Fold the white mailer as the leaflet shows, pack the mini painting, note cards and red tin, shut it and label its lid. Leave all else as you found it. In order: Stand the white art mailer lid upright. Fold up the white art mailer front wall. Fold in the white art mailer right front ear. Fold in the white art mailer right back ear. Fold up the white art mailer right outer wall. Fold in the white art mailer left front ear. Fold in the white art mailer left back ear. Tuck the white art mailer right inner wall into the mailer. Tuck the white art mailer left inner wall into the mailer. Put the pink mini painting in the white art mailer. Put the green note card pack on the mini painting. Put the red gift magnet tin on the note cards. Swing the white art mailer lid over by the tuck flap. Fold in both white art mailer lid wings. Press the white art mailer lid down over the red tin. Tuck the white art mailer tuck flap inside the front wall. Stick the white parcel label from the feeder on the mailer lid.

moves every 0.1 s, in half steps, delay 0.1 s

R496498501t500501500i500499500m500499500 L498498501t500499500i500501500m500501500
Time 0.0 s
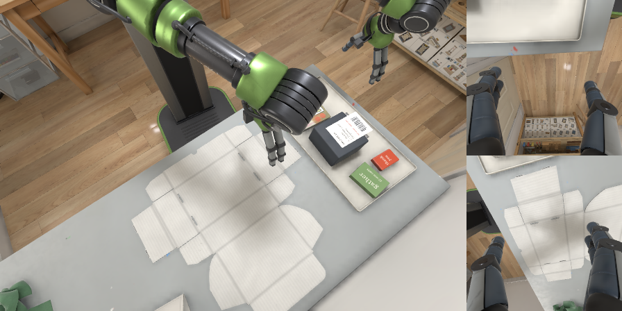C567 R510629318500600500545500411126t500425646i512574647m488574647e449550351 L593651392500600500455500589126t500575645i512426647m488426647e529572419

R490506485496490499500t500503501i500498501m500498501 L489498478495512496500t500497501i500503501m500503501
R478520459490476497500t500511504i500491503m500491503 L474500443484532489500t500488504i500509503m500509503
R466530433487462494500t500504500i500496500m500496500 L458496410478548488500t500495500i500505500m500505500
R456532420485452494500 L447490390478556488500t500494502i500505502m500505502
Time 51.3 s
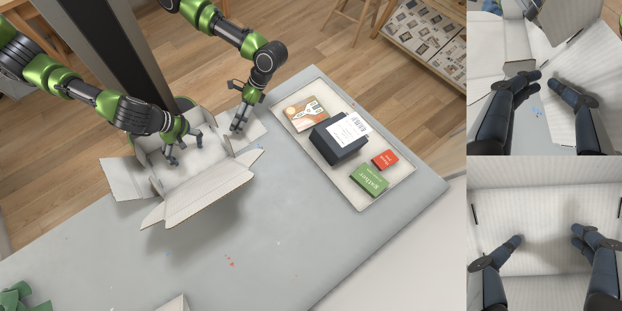C567 R452674327511597478417497444078t500455645i512550647m488551646e355607368 L492668346456554428489576564010t500514645i512487647m488487647e452606426

L496498507536422549500t500504500i500496500m500496500
L496498505536422551500
L496498505538422552500t500504500i500496500m500496500
L496498507538424552500
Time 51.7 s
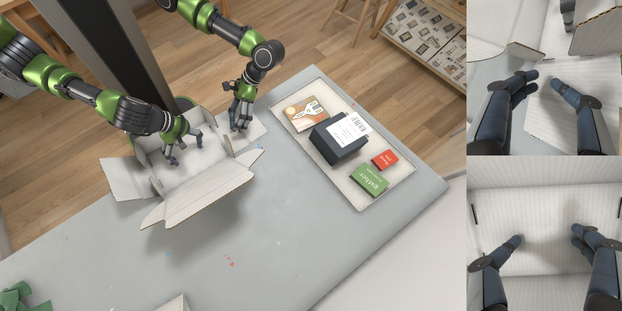C567 R452674327512597478417497444078t500455645i512550647m488551646e355607368 L492668347473559424444554562018t500518645i512483647m488483647e450606428

L495498509540426552500t500504500i500496500m500496500
L497498510539426554500
L499498510539426554500t500503500i500496500m500496500
L499498510539426554500
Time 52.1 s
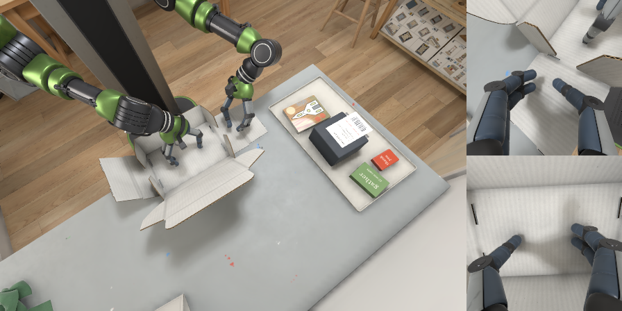C567 R452674327512597478417497444078t500455645i512550647m488551646e355607368 L492668348485569429411522540026t500522645i512479647m488479647e448606429

L499498512541428555500t500503500i500497500m500497500
L499498512541428555500
L499496512541428557500t500504500i500497500m500497500
L499496510541430557500m500497500
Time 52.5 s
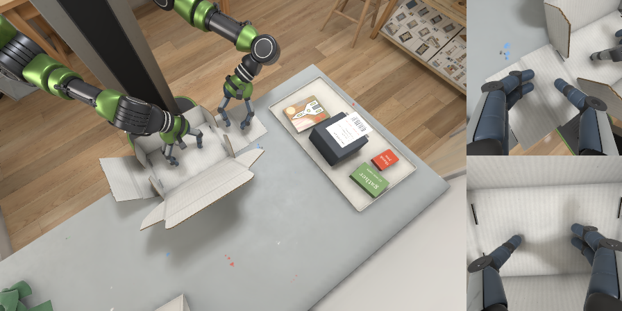C567 R452674327512597478417497444078t500455645i512550647m488551646e355607368 L492668350489579440401489504032t500525645i512476647m488476647e447607430

L500496508540430559500t500504500i500496500m500496500
L498496508542430559500
L498496506542430559500t500503500i500496500m500496500
L498496506540432560500
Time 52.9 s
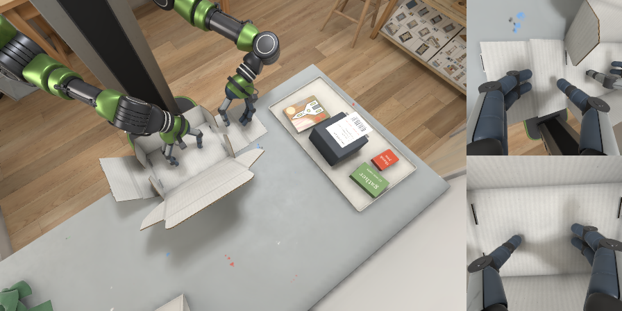C567 R452674327512597478417497444078t500455645i512550647m488551646e355607368 L492668352483587454415464463040t500529645i512472647m488472647e446607431

L499496504540432560500t500503500i500497500m500497500
L498496501539432562500
L496496499539432562500t500503500i500497500m500497500
L494498498539432562500
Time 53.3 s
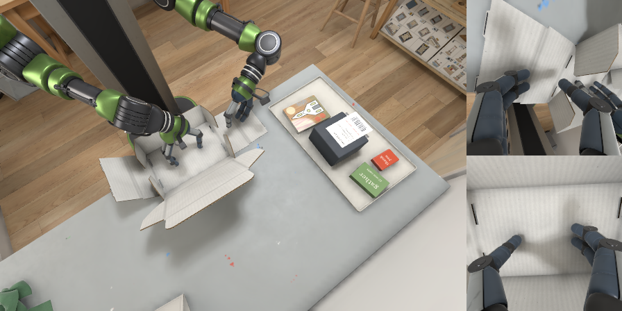C567 R452674327512597478417497444078t500455645i512550647m488551646e355607368 L492667352469588464449453428045t500532645i512469647m488469647e447607430

L492500498537432562500t500503500i500496500m500496500
L490504497537432562500
L488508497537434562500t500504500i500496500m500496500
L489510495538434564500
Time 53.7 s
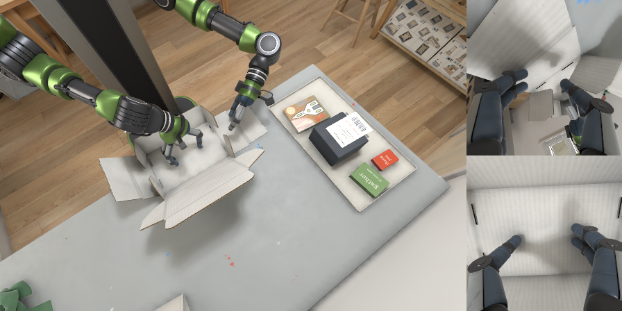C567 R452674327512597478417497444078t500455645i512550647m488551646e355607368 L490667352453582467495460408052t500535645i512466647m488466647e447607430

L487512494538434564500t500504500i500497500m500497500
L485516494538434564500
L485516496536436559500
L488512497525452544500
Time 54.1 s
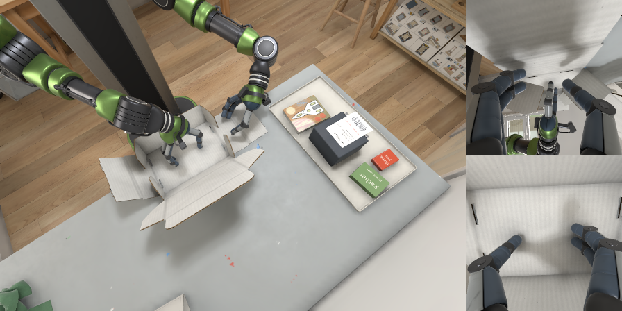C567 R452674327512597478417497444078t500455645i512550647m488551646e355607368 L488669351438569463538485408058t500538645i512463647m488463647e446607431

hold
hold
hold
hold
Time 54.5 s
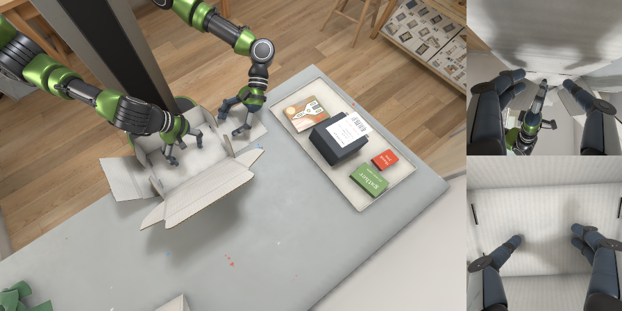C567 R452674327512597478417497444078t500455645i512550647m488551646e355607368 L487670351434563458553500415059t500539645i512463647m488463647e445607432

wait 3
Lt500504500i500496500m500496500
Lt500520501i500479501m500479501
Lt500541496i500461496m500459496
Lt500552486i500445485m500444484
Lt500545482i500452481m500456483
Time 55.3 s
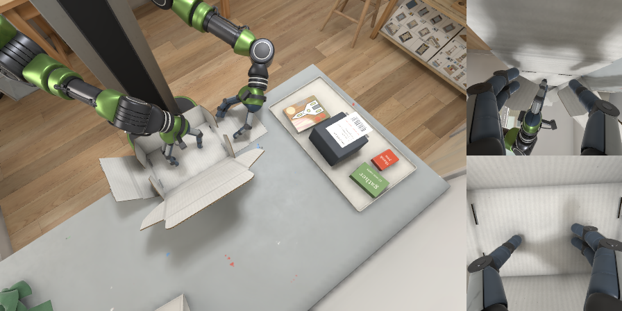C567 R452674327512597478417497444078t500455645i512550647m488551646e355607368 L487670351434563458553500415094t500556647i512446648m488445648e445607432

Lt500529483i500469483m500470483
hold
hold
hold
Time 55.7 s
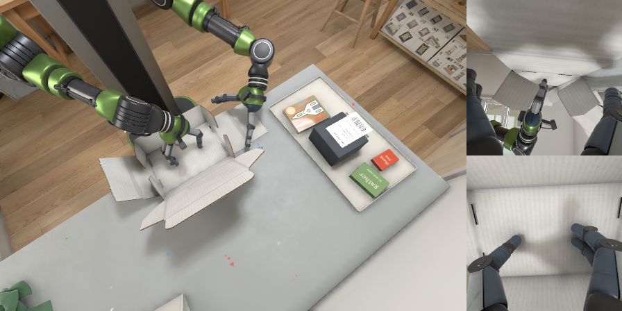C567 R452674327512597478417497444078t500455645i512550647m488551646e355607368 L487670351434563458553500415126t500601628i512399630m488400630e445607432

L488508491502502501500m500498499
L477518479502504501500
L467526470500506500500
L461528467500506500500
